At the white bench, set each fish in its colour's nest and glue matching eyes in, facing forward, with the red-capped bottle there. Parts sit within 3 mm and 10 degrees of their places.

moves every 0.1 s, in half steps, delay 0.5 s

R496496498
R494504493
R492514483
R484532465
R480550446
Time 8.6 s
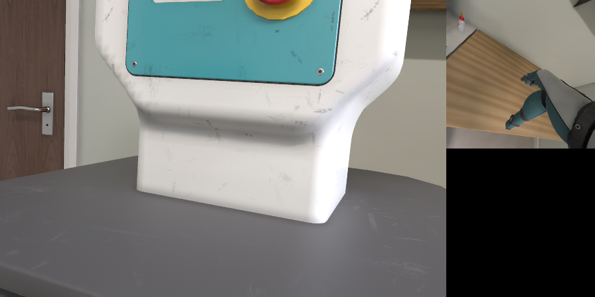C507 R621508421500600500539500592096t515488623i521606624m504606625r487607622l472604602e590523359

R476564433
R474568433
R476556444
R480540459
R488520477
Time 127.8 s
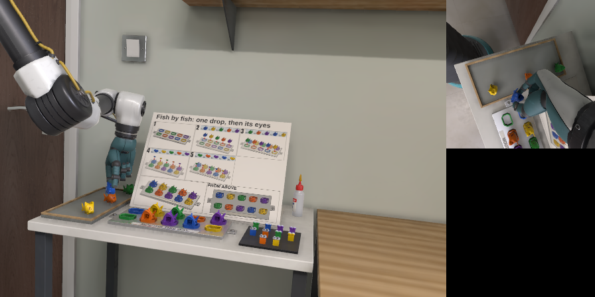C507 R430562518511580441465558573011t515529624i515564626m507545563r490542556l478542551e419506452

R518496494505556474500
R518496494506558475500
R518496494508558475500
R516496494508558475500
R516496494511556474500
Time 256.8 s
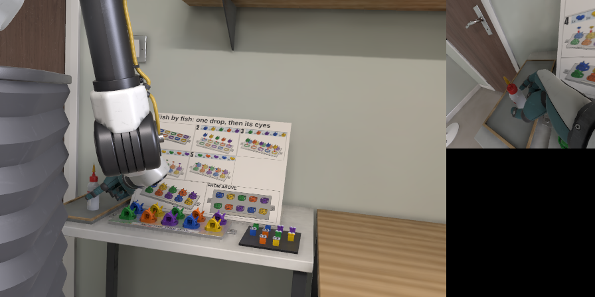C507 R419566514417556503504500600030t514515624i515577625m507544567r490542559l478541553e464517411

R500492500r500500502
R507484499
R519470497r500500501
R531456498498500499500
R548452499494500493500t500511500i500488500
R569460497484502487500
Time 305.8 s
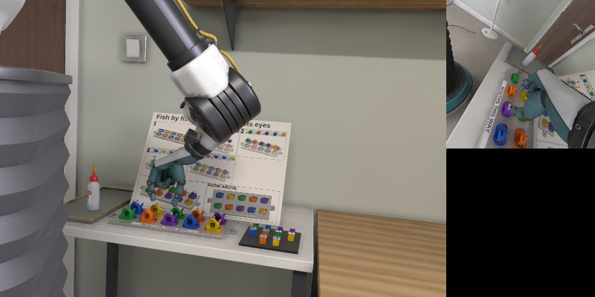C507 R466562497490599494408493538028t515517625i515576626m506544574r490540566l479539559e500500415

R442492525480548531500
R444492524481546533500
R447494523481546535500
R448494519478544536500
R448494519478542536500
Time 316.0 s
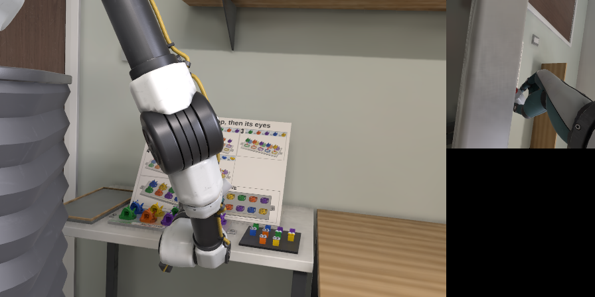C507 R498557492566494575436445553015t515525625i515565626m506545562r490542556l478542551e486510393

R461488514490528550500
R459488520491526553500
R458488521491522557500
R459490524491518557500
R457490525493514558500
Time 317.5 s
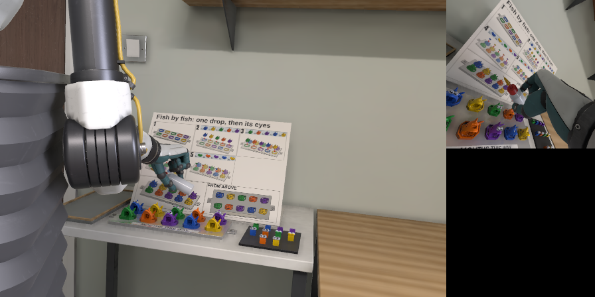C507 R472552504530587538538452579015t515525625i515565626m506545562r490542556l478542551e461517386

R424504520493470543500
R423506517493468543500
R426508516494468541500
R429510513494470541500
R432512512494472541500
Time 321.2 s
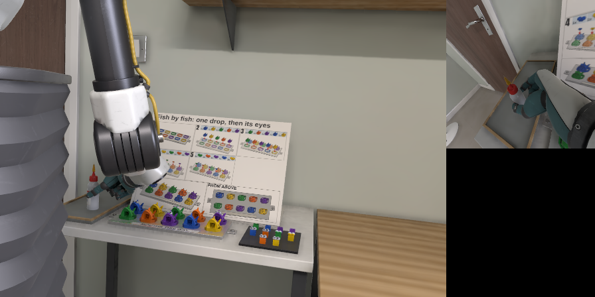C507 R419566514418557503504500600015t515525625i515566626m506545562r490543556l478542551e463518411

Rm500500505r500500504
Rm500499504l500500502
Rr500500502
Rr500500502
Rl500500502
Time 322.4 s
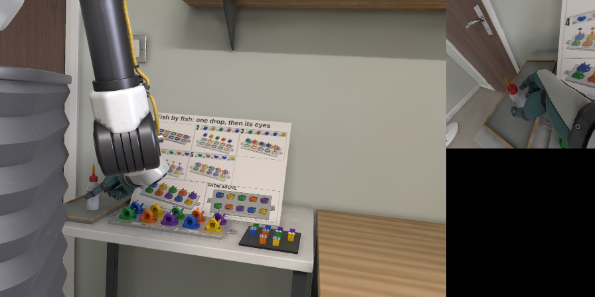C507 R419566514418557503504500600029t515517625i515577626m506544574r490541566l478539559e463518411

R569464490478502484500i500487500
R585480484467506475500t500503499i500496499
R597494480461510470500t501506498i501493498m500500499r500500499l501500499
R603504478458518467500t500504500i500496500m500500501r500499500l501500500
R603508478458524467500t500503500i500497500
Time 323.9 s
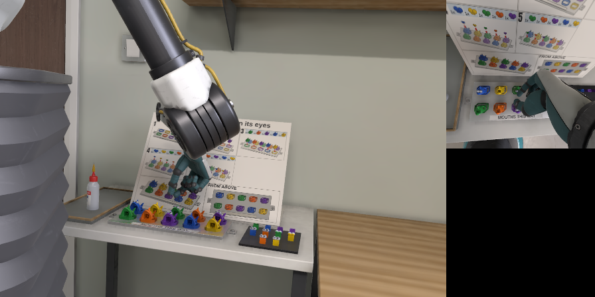C507 R476560502452586485556544571002t515534623i516558625m506543573r490540565l479539558e492506410

R579504466494552467500
R572502468499550467500
R568504468501550466500
R561508469503548467500
R548516475505542472500
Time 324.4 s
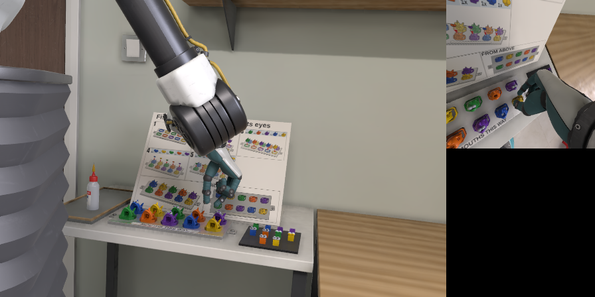C507 R500562495472596490590530532005t515533624i515561625m506543575r490540566l479539560e495505410

R532522481505532478500
R517522490503518488500
R506518496
R501510498501502498500
hold
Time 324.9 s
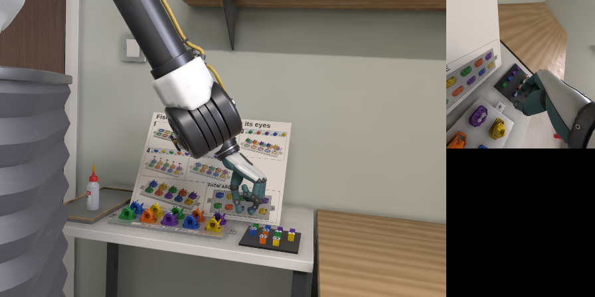C507 R519564487497600497599502489005t515533624i515561625m506543575r490540566l479539560e493506410

hold
hold
R498504499
R498510499
R498512499
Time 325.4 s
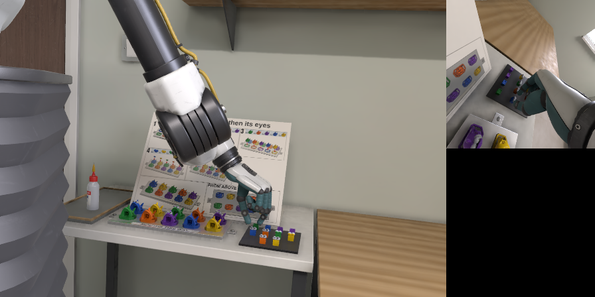C507 R523569485505600499597495478005t515533624i515561625m506543575r490540566l479539560e489508411

R497510501
R497508501
R497506501
hold
hold
Rt501500500
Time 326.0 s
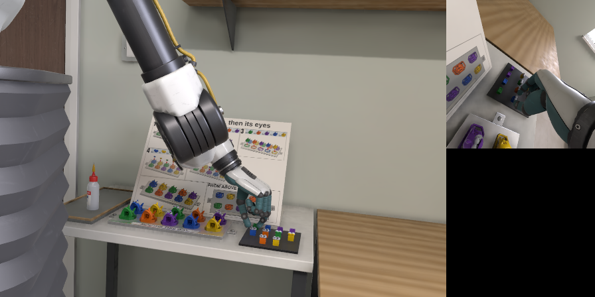C507 R523571485505600499597495478005t515533624i515561625m506543575r490540566l479539560e488509411

Rt501504499i501498500m500500499r500500499l500500499
Ri500498500m500500498r500500498l500501498
Rt500504499m500500497r500500497
Ri500498499m500500497l500501498
hold
hold
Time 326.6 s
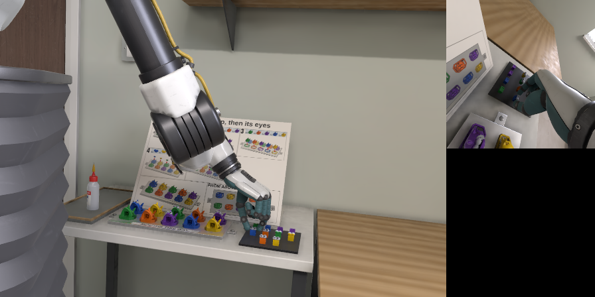C507 R523572485505600499597495478005t515532625i515561625m506543574r490540566l479539560e487509412

hold
R498494499
R498490499
R498484499
R497480501
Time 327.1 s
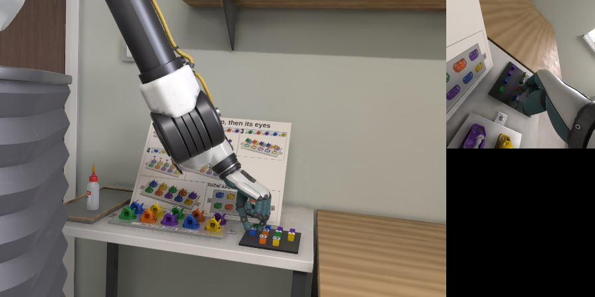C507 R523572485505600499597495478004t515533624i516561625m506544571r490540563l478540557e487509412

R497476501
R500476500
R500484500
R498492499
hold
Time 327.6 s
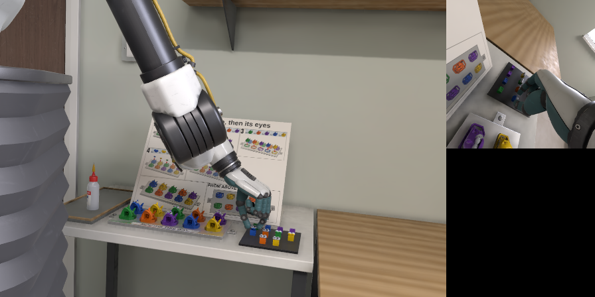C507 R523571485505600499597495478004t515533624i516561625m506544571r490540563l478540557e487509411

hold
hold
R486494503499500502500
R467490506501500503500
R441482510502500505500
R421476512503500508500
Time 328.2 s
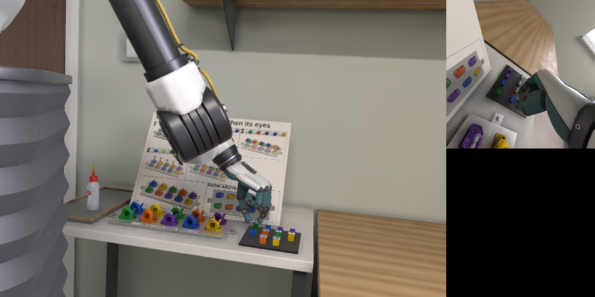C507 R523567485505600499597495478004t515533624i516561625m506544571r490540563l478540557e489508411

R409474516504500510500
R404476516503502512500
R403480513505502513500
R406488512505502513500
R420504509502502510500
R439514507501502507500
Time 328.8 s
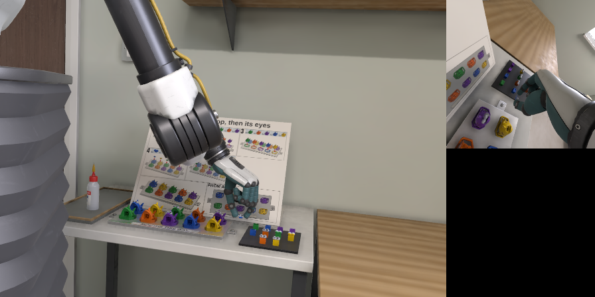C507 R513565487501600500597499478004t515533624i516561625m506544571r490540563l478540557e484511411

R466520503
R487518501
R496510498
hold
hold
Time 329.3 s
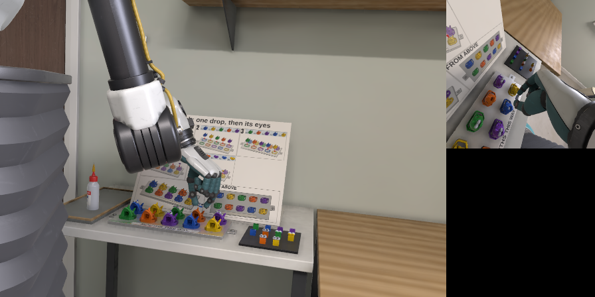C507 R489562490491599504597510476004t515533624i516561625m506544571r490540563l478540557e469516413

hold
R498500495515496495500
R498504490530494491500
R497508488537496490500
R496506490534500493500
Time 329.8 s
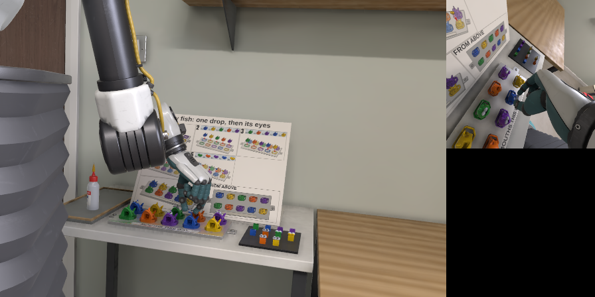C507 R485566490489599505596512476004t515533624i516561625m506544571r490540563l478540557e465517413

R497504492524502495500
R497504497
R497504501
hold
R500500500
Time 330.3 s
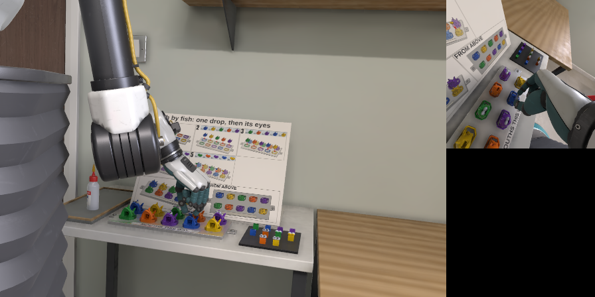C507 R485567490494597523598510481004t515533624i516561625m506544571r490540563l478540557e465518404

hold
R499498497496500498500
R498498499493500497500
R497498503485500494500
R495498507480500491500
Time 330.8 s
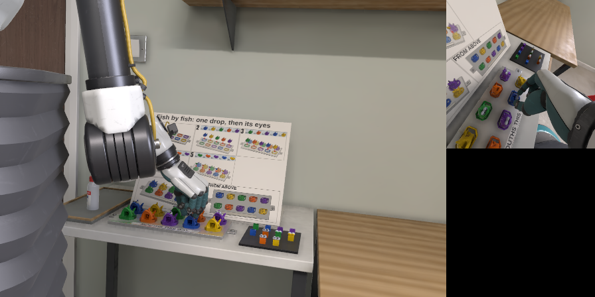C507 R485568489496595530598511480004t515533624i516561625m506544571r490540563l478540557e464518399

R494498508476500490500
R494498508476500490500
R496498505483500493500
hold
hold
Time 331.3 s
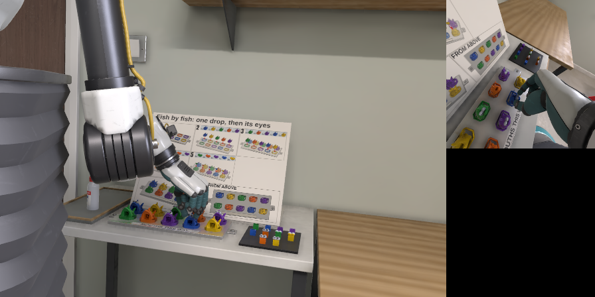C507 R485568489499597524598506480004t515533624i516561625m506544571r490540563l478540557e463518401

hold
R497498503491500496500
R495498507482500492500t500502500
R495498507483500493500t500501500i500499500
Rt500499500i500501500
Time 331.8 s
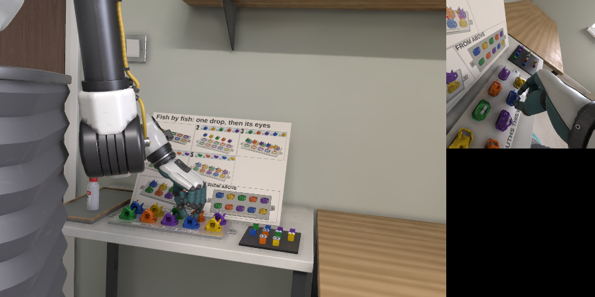C507 R484569490504599510598498480004t515533624i516561625m506544571r490540563l478540557e458519409

Rt500497500i500503500
Rt500496500i500504500
Ri500503500
Rt500497500m500500501r500500501l500500501
Rm500500502r500500502
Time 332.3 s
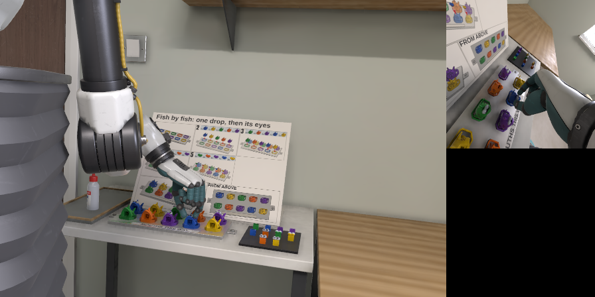C507 R484569490508600501598493480005t515533625i516561625m506544571r490540563l478540557e456518414

hold
Rt501499500m500500502r500500502l500500501
hold
hold
R498490499i499500500l501499501
R497482501499498502500t500494500i499506500m500500501
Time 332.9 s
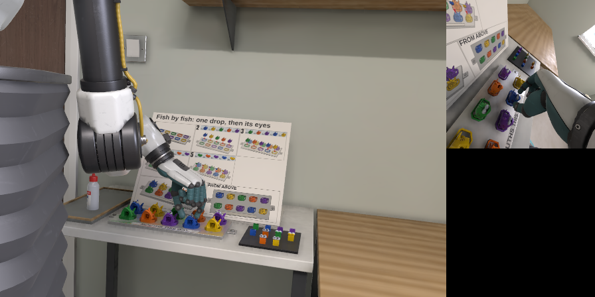C507 R484569490508600501598492480011t514528624i516565625m507544572r490540564l478540558e456518414

R493472506499490508500t500489500i500511500
R488466512498478514500i500510500
R479470519499466523500
R470476524498456530500
R462484527499448532500
R458490528502446531500
R453494528505446530500
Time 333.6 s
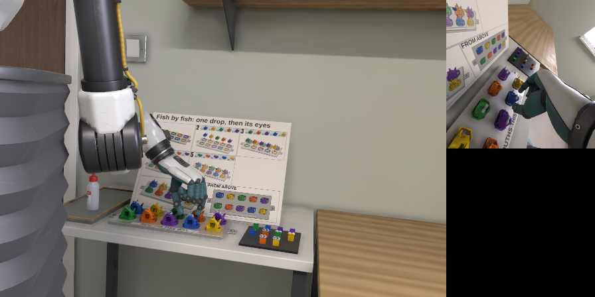C507 R484567490507600500598493481016t515525625i515568625m507544574r490540566l479539559e457518414

R452494527506446531500
R450494526509446530500
R448494526512444529500
R444494524514446528500
R442494523519448528500
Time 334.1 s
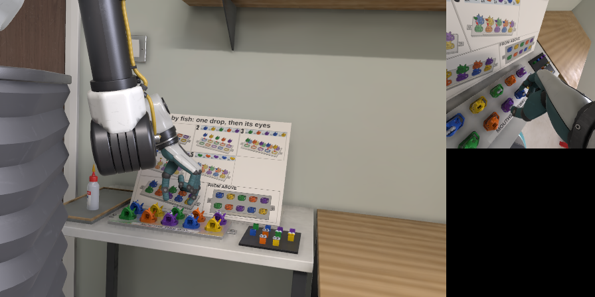C507 R475561497482598497596518521028t515517624i515576625m507544574r490540566l479539559e462518412

R440494523521450528500
R439494522524450530500
R437494521528454531500
R435494520532458533500
R430490520535464536500
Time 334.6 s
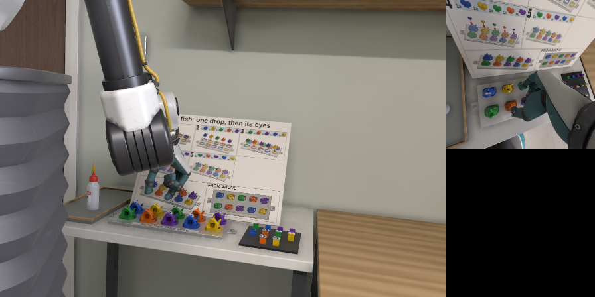C507 R462560503460591490568536564028t515517624i515576625m507544574r490540566l479539559e469516411

R429490520537472540500
R430490516539482541500
R434492513537490540500
R448492510528496531500
R465494507519500521500
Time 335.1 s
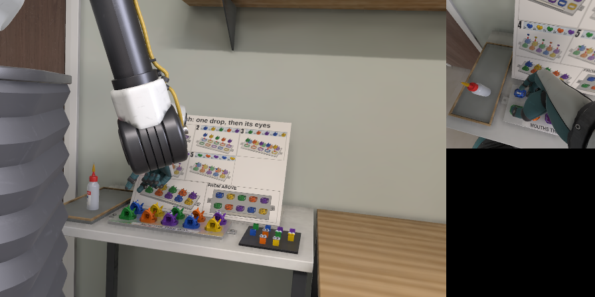C507 R445559509442581489525530592028t515517624i515576625m507544574r490540566l479539559e474515410

R481496505510502513500
R493498501
hold
hold
hold
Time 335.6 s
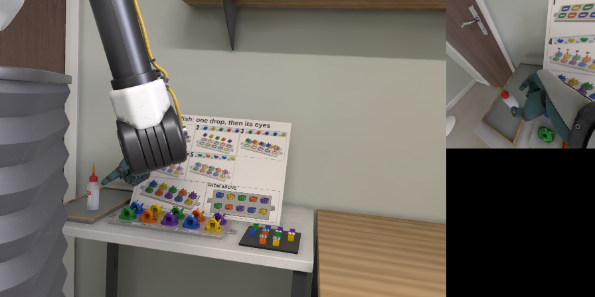C507 R428556513421561500503504600028t515517624i515576625m507544574r490540566l479539559e473515409

R494504499
R487512499
R481524498
R477532499
R474534500
R474530500
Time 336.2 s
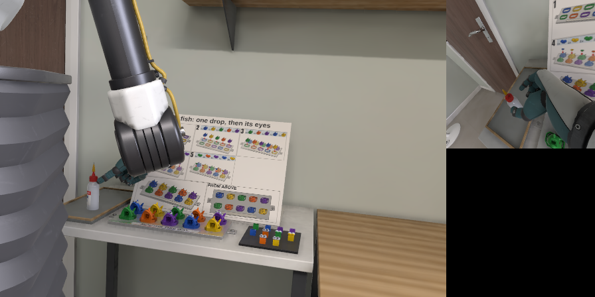C507 R426556514417556503504500600028t515517624i515576625m507544574r490540566l479539559e472516409

R480524500
R487514501
R494506499501500498500
R496500498
hold
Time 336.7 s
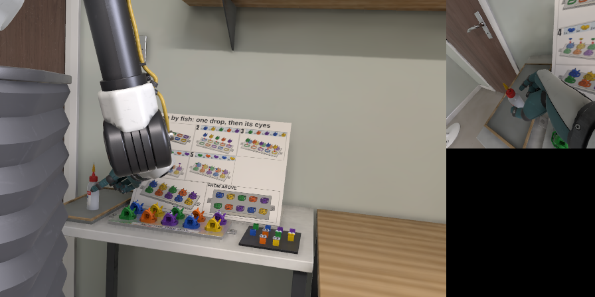C507 R422562514417556503504500600028t515517624i515576625m507544574r490540566l479539559e467517410

Rt500506500i500495500
hold
Rt500506500
Rt500505500i500495500
Rt500504500
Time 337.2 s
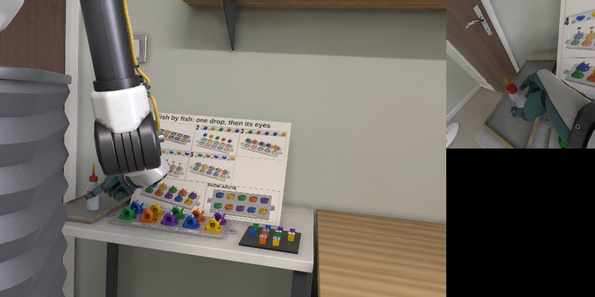C507 R419566514417556503504500600028t515517624i515576625m507544574r490540566l479539559e464517411

Rt500504500i500495500
Rt500505500i500495500
Rt500505500i500495500
Rt500504499i500497499m500500499
Rt500508498i501493498m500500497r500500498l500500498
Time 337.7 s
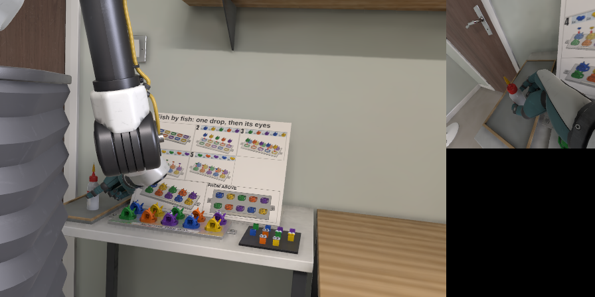C507 R419566514418557503504500600018t515524625i515570625m507544574r490540566l479539559e464517411

Rt500509497i501491497r500500497
Rt500510498i501490498m500500497l501500497
Rm500500497r500500497
Rt501510498m500500497r500500497l501501497
Rm500500497
Rm500500497r500500497l500500498
R498492499m500500497r500500497l500500498
